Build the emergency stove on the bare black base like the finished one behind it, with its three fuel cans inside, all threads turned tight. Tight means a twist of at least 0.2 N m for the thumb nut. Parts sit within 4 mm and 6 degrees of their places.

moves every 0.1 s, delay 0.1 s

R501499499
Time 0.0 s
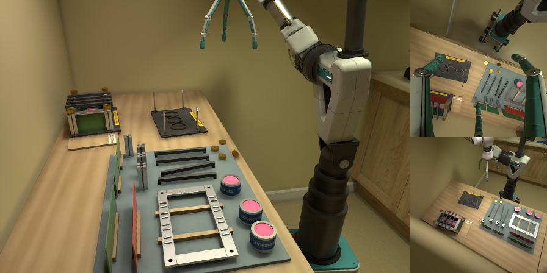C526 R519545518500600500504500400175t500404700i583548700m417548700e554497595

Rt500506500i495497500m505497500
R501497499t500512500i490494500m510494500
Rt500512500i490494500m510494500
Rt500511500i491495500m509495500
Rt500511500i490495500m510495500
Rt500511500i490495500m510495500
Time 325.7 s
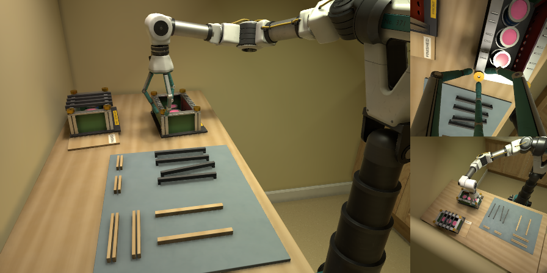C526 R463605516500600500599500511035t500476700i521512700m479512700e544543552

R501499500500422500500
R501498499499422500500
R502499499499423500500
R502498499499423500500
R502499499500422500500
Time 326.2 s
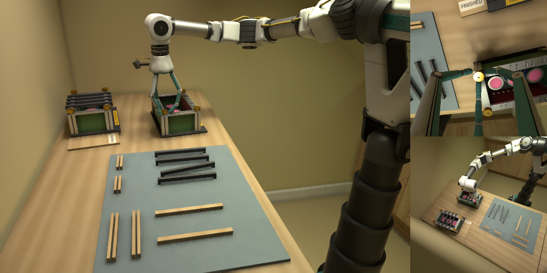C526 R463605516500600500523500597035t500476700i521512700m479512700e544541553

R501498499500422501500
R501498499500422500500
R501498499500422500500
R502499500500423500500t500504500i497498500m503499500
R501499500500423500500t500506500i495497500m504497500
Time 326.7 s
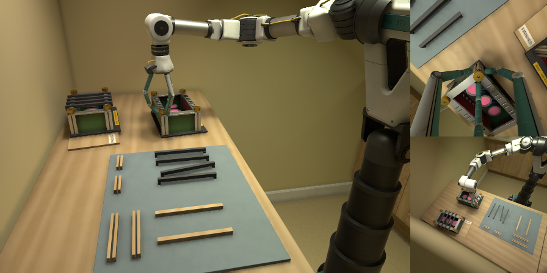C526 R463605516500600500430500572035t500476700i521512700m479512700e544539554

R501498500500427500500t500506500m504497500
R501498499500447500500t500506500i495497500m504497500
R501498499500470500500t500501500i495497500m505498500
Ri499499500m505498500
Rt500506498i496497498m504498498
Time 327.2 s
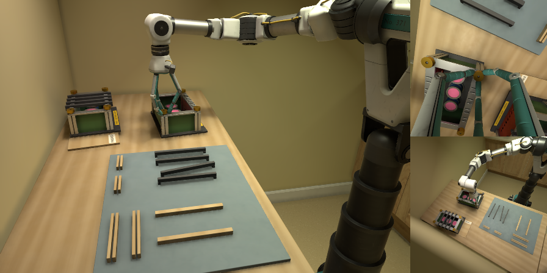C526 R463605516500600500401500490023t500482700i515509700m484509700e544538554

R502499499t500511497i491494496m508495497
Rt500515495i485490494m513493494
Rt500513496m513492495
R501498499500505500500i487489495
R502498499500525500500
R502498499500549500500
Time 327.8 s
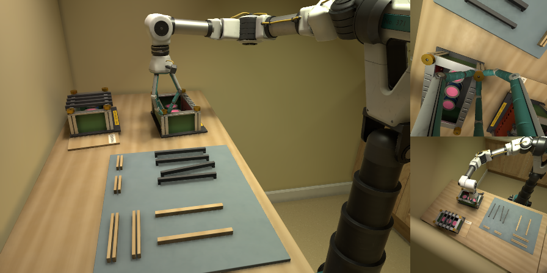C526 R463605516500600500400500491020t500484699i514509699m486509699e544538554

R502498499500566501500
R502498498500574501500
R502498499500577500500m511490495
R501498499500578500500
R501498499500578500500
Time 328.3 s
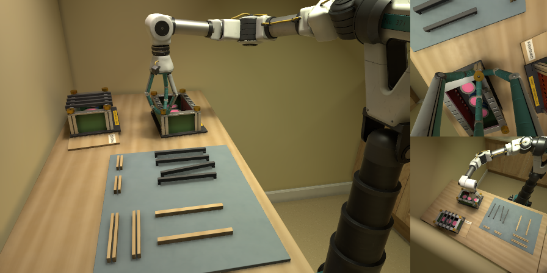C526 R463605516500600500427500568020t500484699i515509700m486509699e544539554

R501498499500578500500e501508498
R501498499500578500500
R501498499500578500500
R501498499500577500500
R501498499501577500500
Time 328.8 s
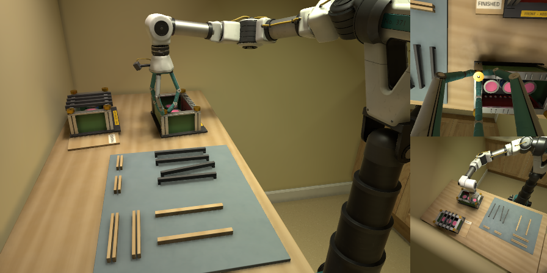C526 R463605516500600499540500592020t500484700i514509699m486509699e544542553

R501498499501578500500
R501498499500578500500
R501498499500578500500i487489494m511489495
R501498499500578500500
R501498499500578500500
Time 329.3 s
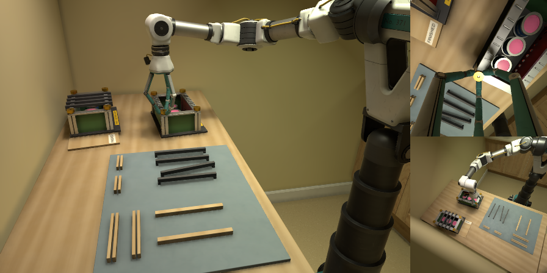C526 R463605516500600500600500505020t500484700i514509699m486509699e544544553

R501498499500578500500
R502498499500578500500
R502498499500578500500
R502498499500578500500e499510496
R502498500500578499500
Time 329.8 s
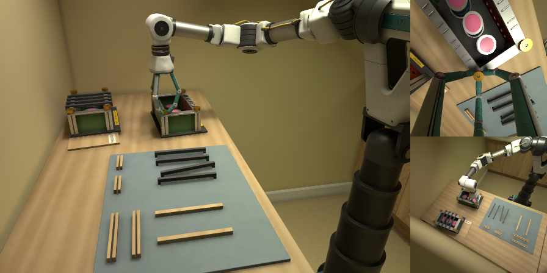C526 R463605516500600499558500418020t500483700i514509699m486508699e545545552

R502498500500577499500
R502498500500577500500
R502498499501578500500
R502498499500574500500t500509497i491492496m508492496
R502498499500553500500t500503499i497497499m503497499
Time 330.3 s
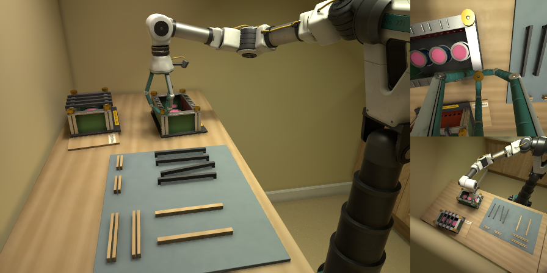C526 R463605516500600500453500412020t500483700i514509699m485508699e544549551

R502498499500529500500t500499500i501500500m499500500
Rt500499500i501501500m499501500
R502498499t500498500i502501500m498501500
R502498499500501500500t500498500i502501500m498500500
Rt500494500i505502500m495502500
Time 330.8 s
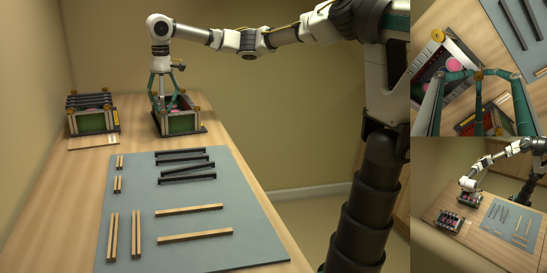C526 R463605516500600500418500443025t500481700i516510699m483510699e544550550

Ri504502500
Rm497502500
hold
R501499500500496500500
R501498499500475500500
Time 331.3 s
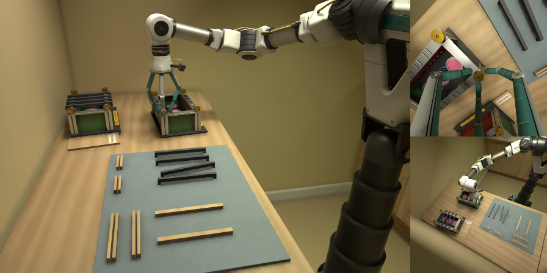C526 R463605516500600500418500443036t500475700i521512700m479512700e544550550

R501498499500451500500
R501498499500433500500
R501499500500426500500
R501499500500424500500
R502499499500423500500
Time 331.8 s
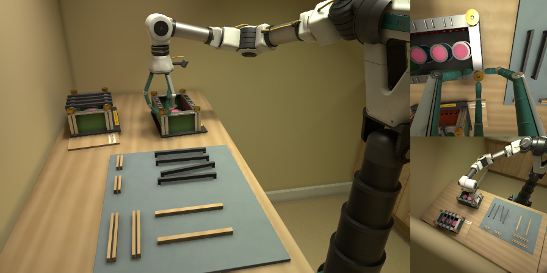C526 R463605516500600500479500402036t500475700i521512700m479512700e544548551

R502498499500422501500
R502498499500422501500
R501498499500422500500
R501498499500423500500
R501498499500423500500
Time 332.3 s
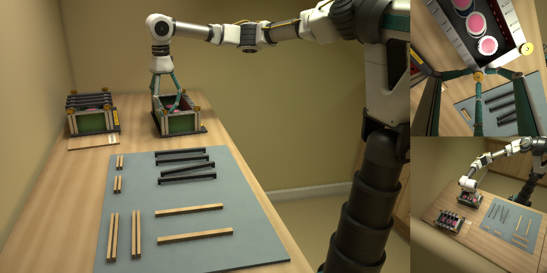C526 R463605516500600500585500447036t500475700i521512700m479512700e544544552

R502498499500422500500
R502498500500422500500
R501498500500422500500
R501499499500423500500
R502499499500422500500
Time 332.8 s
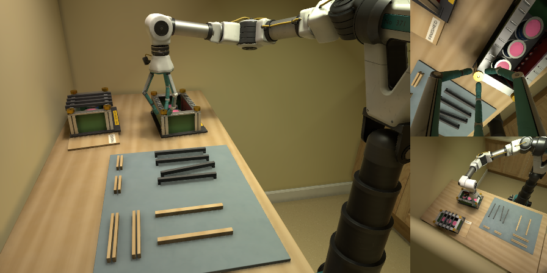C526 R463605516500600500585500553036t500475700i521512700m479512700e544542553

R502498499499422500500
R501498499499422500500
R501498499500423500500
R501499499500423501500
R501498499500422501500
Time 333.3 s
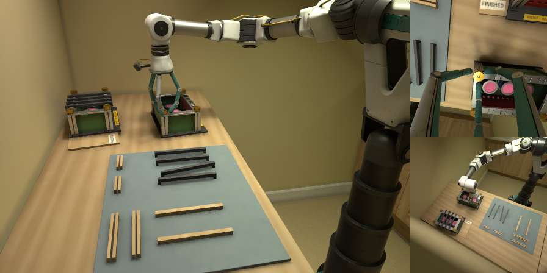C526 R463605516500600500501500600036t500475700i521512700m479512700e544540554

R502498500500422500500
R502499500500422500500
R501499499500423500500t500503500i497498500m503499500
R501498499500423500500t500506500i496497500m504498500
R501498499500426500500i496497500m504497500
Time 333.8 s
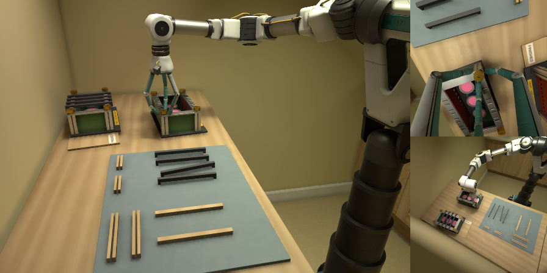C526 R463605516500600500411500545033t500477700i519511700m480512700e544539554

R501498499500447500500t500506500i495497500m504497500
R502499499500474500500t500506500i495498500m504497500
R502499499500512500500t500501500i499500500m504498500
R502499500500542500500t500503499i497498499m503499499
R501499500500561500500t500507497i492494497m508496497e500507498
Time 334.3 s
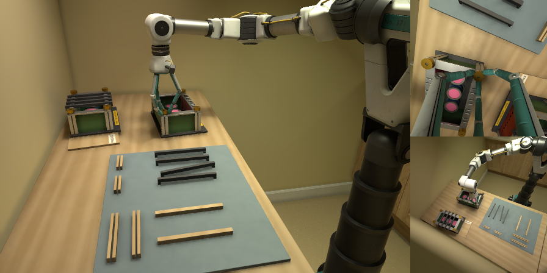C526 R463605516500600500400500502023t500482700i516509700m484510700e544538554

R501499499500569500500t500509497i488493496m509493496
R501498499500571500500i488494496m508492497
R501498499500572500500m507491497
R502498499500572500500
R502498499500572500500
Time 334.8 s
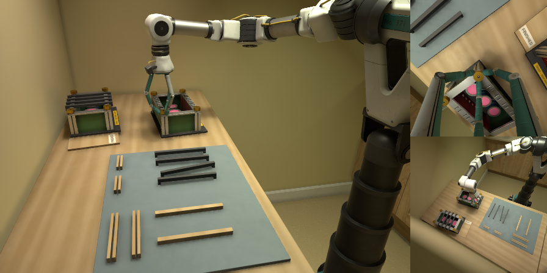C526 R463605516500600500446500584021t500483699i515509700m486509699e544540554

R502498499500572500500
R502498499500572500500
R502498499500572500500
R502498499500572500500
R501498499500572500500
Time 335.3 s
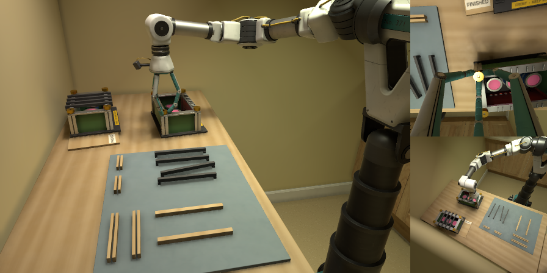C526 R463605516500600500545500589021t500483699i515509700m486509699e544541554

R501498499500569500500
R501498499500550500500
hold
hold
Ri490494496m507491496
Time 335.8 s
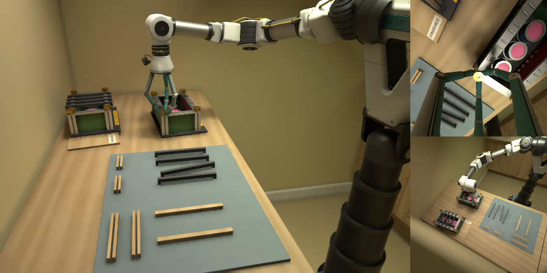C526 R463605516500600499593500536021t500483699i514509700m485509699e544542553

hold
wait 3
R502497498
hold
hold
R502497498500512500500t500511497i488491496m510490496
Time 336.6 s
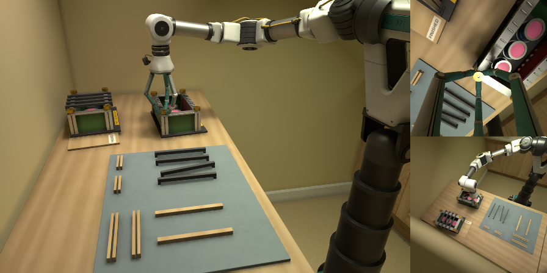C526 R463605516500600500593500535021t500483699i514509699m485509699e544542553

R501497498500524500500t500516495i482487492m517486493
R501497498500532500500t500519493i478486490m520484491
R501497499500535500500
R501497499500536500500
R501497499500536500500i478486490
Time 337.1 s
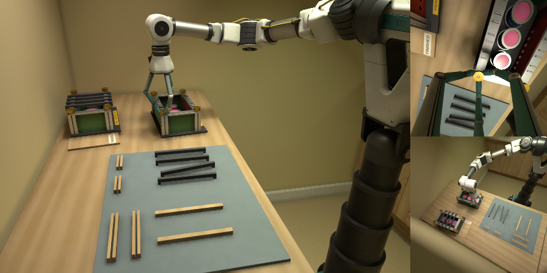C526 R463605516500600500600500495020t500484699i514509699m486509699e544543553

R501497499500536500500t500515495i481487492m515485493
R501497499500536500500t500513496i485489494m512487495
R501497499500536500500e499506497
R501497499501536500500t500515495i482488492m514486493
R502497499501536500500t500517494i480487491m517484491
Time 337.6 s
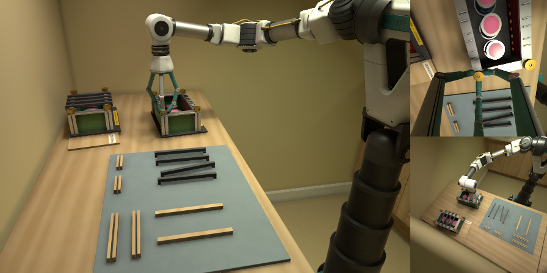C526 R463605516500600500584500446020t500484699i514508699m486509699e544545552

R501497499500536500500t500518494i478486490m519482491
R501497499500536500500t500513496i484490494m512486494
R502497499500536500500t500515495i482489492m513485493
R502497499500536500500t500517494i479489491m515483492
R502497500500537500500t500519493i476488490m517481491
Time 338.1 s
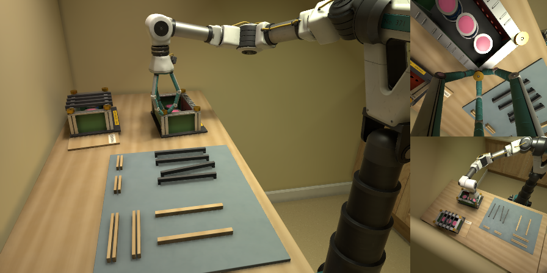C526 R463605516500600500551500414020t500483699i515507699m487509699e544546552

R502497500500537500500i476489490m516481491
R502497500500535500500m515480491
R502497500500529500500i475490490m515479491
R503497499500521500500t500518494i474491490m517485492
R503497498501516500500i473492490m517488493
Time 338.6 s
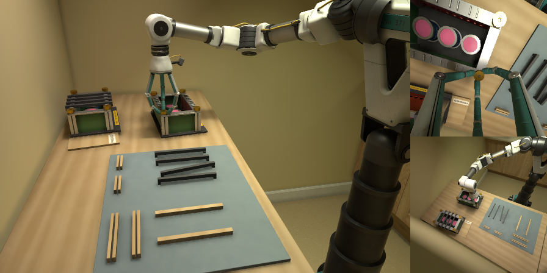C526 R463605516500600499506499400019t500484699i517505699m486504698e544547552

R502498499500498500500
Ri472493489
hold
hold
Ri472493489m518488492
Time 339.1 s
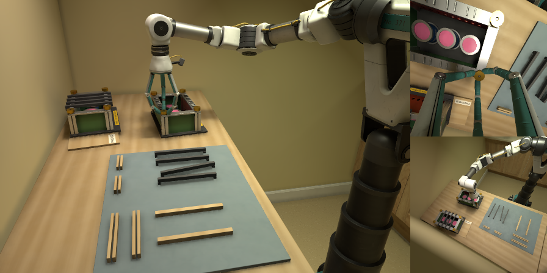C526 R463605516500600499506499400019t500485699i517506700m486505698e544547552

Rt500513496i479494493m514491495
Rt500504499i493498498m505497499
Rt500499500i501500500m499500500
Rt500499500m499500500
Rt500498500i501501500m498500500
Rt500498500i501502500m498501500
Rt500495500i504504500m495503500
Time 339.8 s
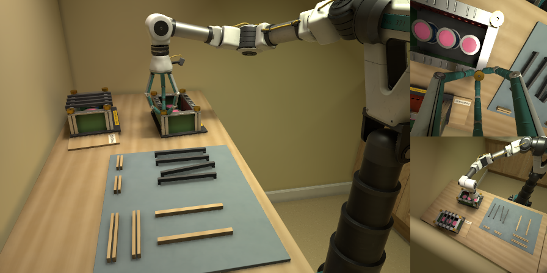C526 R463605516500600499506499400024t500482699i519507700m484506699e544547552

Rt500494500i503504500m496505500
Rt500496500
Ri499502499m499503500
R502498499500496500500t500502500i496499499m502500500
R502498499501476500500t500504500i495498499m504499500
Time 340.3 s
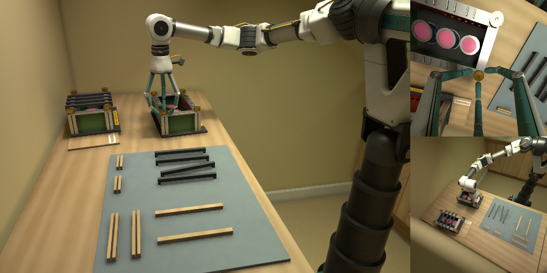C526 R463605516500600499506499400035t500476699i521511699m480511699e544547551

R503498498501456500500t500504500i496498500
R503498498501459500500t500504500i496499500m503498500
R502498499500475500500t500504500i497499500m503498500
Rt500504500i497498500m503498500
Rt500499500i497498500m503498500
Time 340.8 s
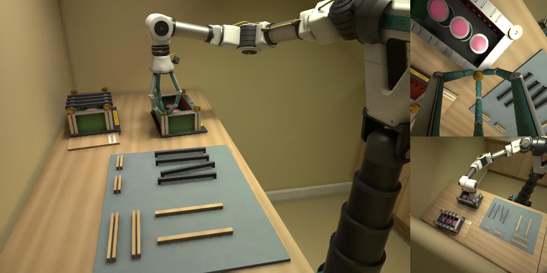C526 R463605516500600500545500411024t500481699i516509699m484509699e544546552

Rt500503499m503498499
Rt500510497i489494496m511494496
Rt500517494i482489492m519489492
Rt500518494i479487491m522487491
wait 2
R502498499500510501500m520487491
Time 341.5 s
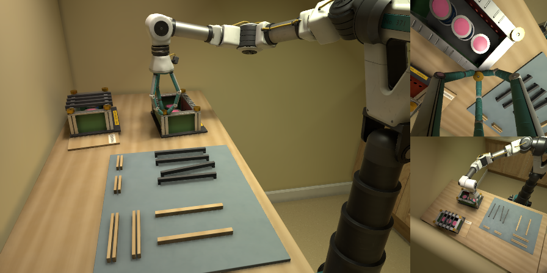C526 R463605516500600500547500412020t500483699i513509699m486509699e544546552

R502498499500520501500i481486491
R502498499500528500500
R502498499500531500500
R502498499500532500500i478489491m517484492
R503498499500533500500i476491491m515482492
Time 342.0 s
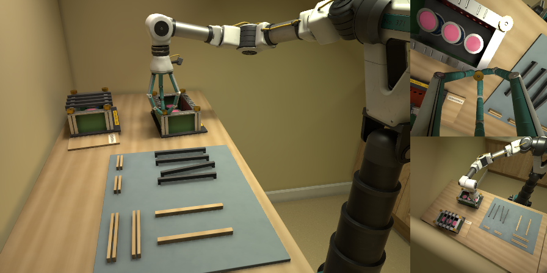C526 R463605516500600500514500401020t500483699i516505699m490512698e544546552

R503498499500533500500i475493491m513480492
R503498499500532500500i474495491m511478492
R503498499500526500500i474497491m510476492
R500498500500520500500i477500492m511474491
R500498500500515500500t500517494i478502493m511472491
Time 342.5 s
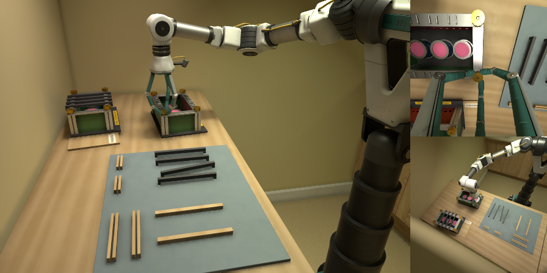C526 R464605516500600500474500403018t500483699i513501698m490514698e545547552

R500498500500512500500
R500498500500511500500i478505493m510471491
R500498500500511500500i478506493
R499498500501512501500
R499498501501512501500t501517494i478508493
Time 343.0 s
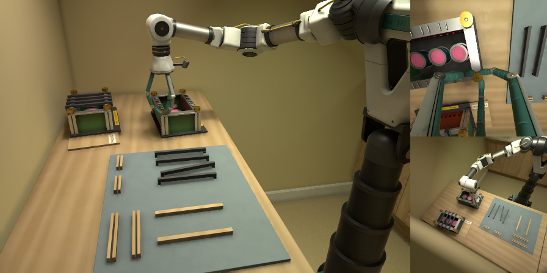C526 R464605516500600500460500408018t500483699i512501697m491515698e544548551

R501499500500499500500
hold
hold
hold
hold
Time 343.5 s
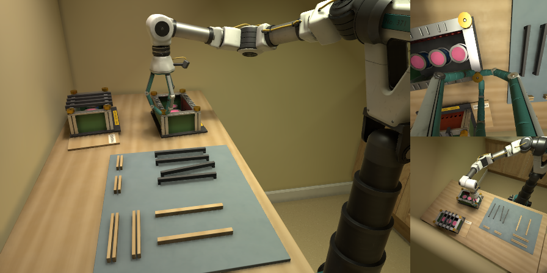C526 R464605516500600500460500408018t500484698i511504697m490515698e544548551

Rt501515495i482502495m510475493
Rt500506498i492501498m505491498
Rt500499500i501500500m499500500
Ri501501500m499500500
R501499499t500498500i501502500m498500500
Rt500498500m497500500
Rt500496500i502503500m495501500
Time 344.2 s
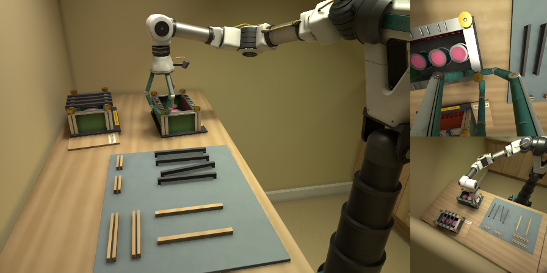C526 R464605516500600500460500409024t500481699i515505698m489517698e544548551

Rm495501500
Rt500499500m498501500
Rt500499500i503503500m497498500
R502497499i504504501m496496501
R502492499t500498501m496496501
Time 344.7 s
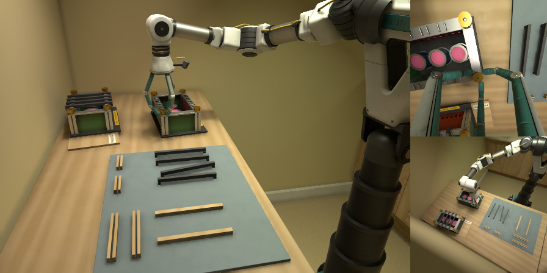C526 R464605516500600500460500409031t500478699i518509698m483516699e544548551

R502485499t500497501i503503501m496498501
R505476500500499500500
R511470502500496500500m498499500
R524470507500484500500
R539475512500470501500
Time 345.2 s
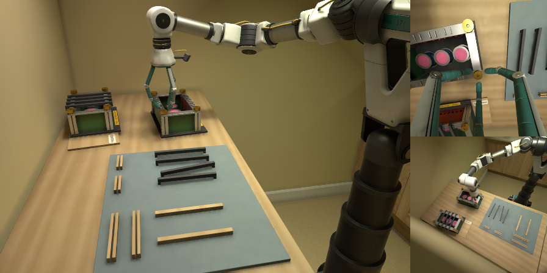C526 R466598516500600500462500407037t500475700i521512699m479513699e544546552

R553484517500457500500
R561493520500449500500
R558502518500453500500
R549510514500462499500
R534514508500476499500
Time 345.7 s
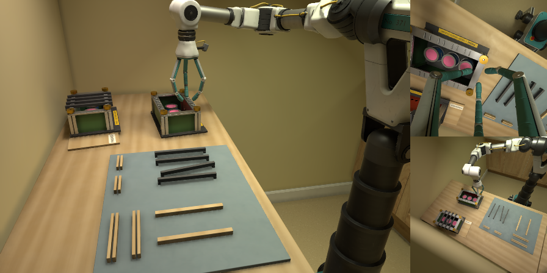C526 R487594524499600500521501402037t500475700i521512699m478513699e562531567

R519516504
R509512501
hold
hold
hold
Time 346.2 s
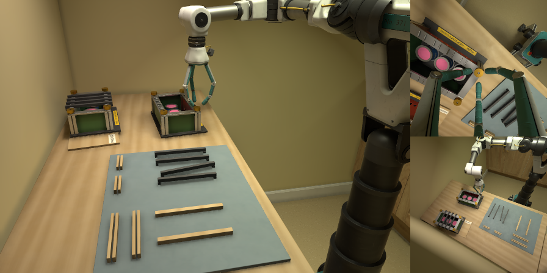C526 R493599525500600500536500407037t500475700i521512699m478513699e569520571

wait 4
R501499499
hold
R500500499
hold
R501499499
hold
hold
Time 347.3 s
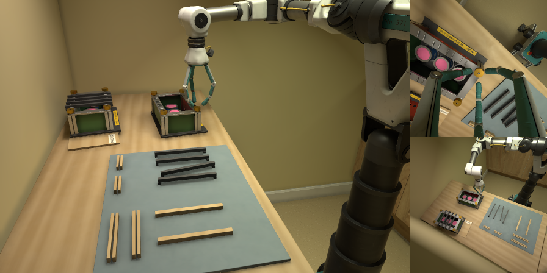C526 R493600525500600500536500407037t500475700i521512699m478513699e569520571

R502504499
R502510499500499500500t500503500i498499501m502498500
R501513500t500505500i497498501m504497500
R501513500t500505500i496498500
R501508499t500505500i495497500m504498500
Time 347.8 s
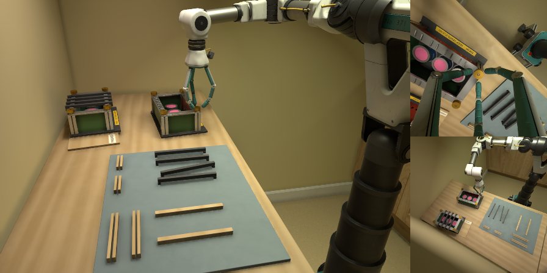C526 R493602525500600500537500407033t500477700i520511700m480511699e569520571

Rt500505500i495497500m504498500
Rt500505500i495498500m504498500
R501499499t500501500i499500500m504498500
Rt500505498i493496497m506497498
Rt500512496i485491494m514492495
Rt500514495i483490493m516491493
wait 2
R501498499500511501500t500512496
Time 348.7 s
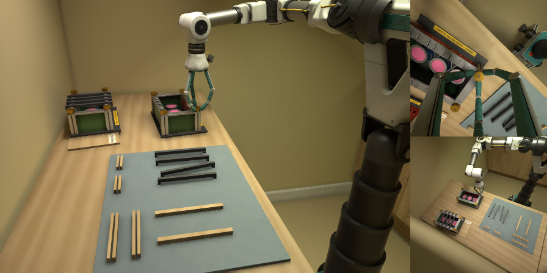C526 R493605526500600500537500407020t500484699i515508699m486508699e569521571

R501498499500521501500
R502498499500529500500
R501498499500531500500i482492493
R501498498500532500500i481493493m513488494
R501498498500532500500i481496494
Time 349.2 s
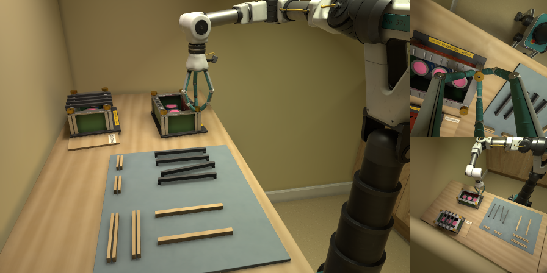C526 R493605526500600500506500400020t500484699i516505699m488511699e569521571

R501498499500532501500t500513496i478496493m513484494
R501498499500533501500t500515495i475497492m514481492
R501498499500533500500t500517494i472498491m515478491
R501498499499532500500i471501491m513476491
R500498499499526500500i471502491m513475491
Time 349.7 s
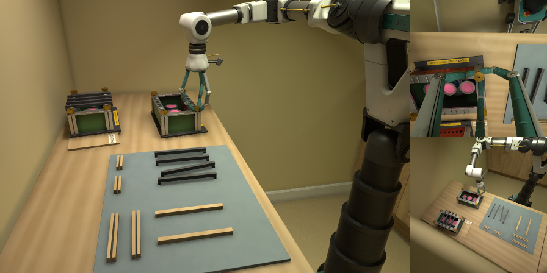C526 R493605526500600500465500406019t500485698i516501699m490513699e569521571

R500498499500519500500i470504491m512473491
R500498498500514500500
R500498498500512500500t501516495i470505491m511471491
R501499499500496500500
hold
